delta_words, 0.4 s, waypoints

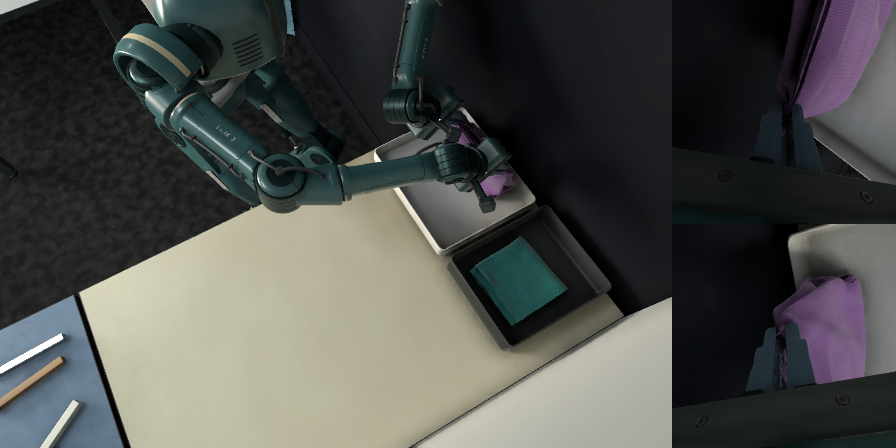R 322 901 518, 66 67 34, -59 74 -32, 6. L 245 900 644, 65 67 35, -59 74 -32, 6. Base. Camera 1807, -2 92 40, 100 2 0

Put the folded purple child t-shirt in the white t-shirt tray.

R left 62 down 72 near 35 tipnear 1 tipleft 3 close 2 L left 62 down 73 near 36 tipnear 1 tipleft 3 open 1 B500500500
